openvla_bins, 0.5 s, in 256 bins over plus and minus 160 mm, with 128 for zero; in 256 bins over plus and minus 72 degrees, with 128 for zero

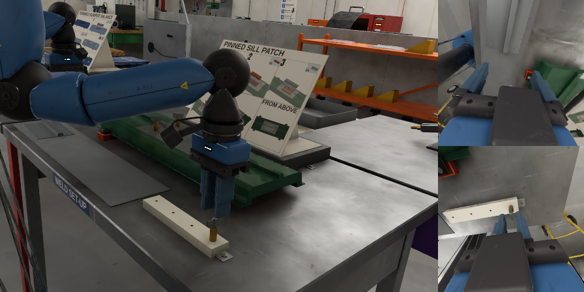R -6 101 679, -7 94 32, 66 29 -69, 24. L -452 -151 1180, -7 94 33, 75 -16 64, 94. Base. Camera 399, 7 -94 -32

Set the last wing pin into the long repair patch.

128 132 129 128 128 128 65 128 128 128 128 128 128 255 128 128 128
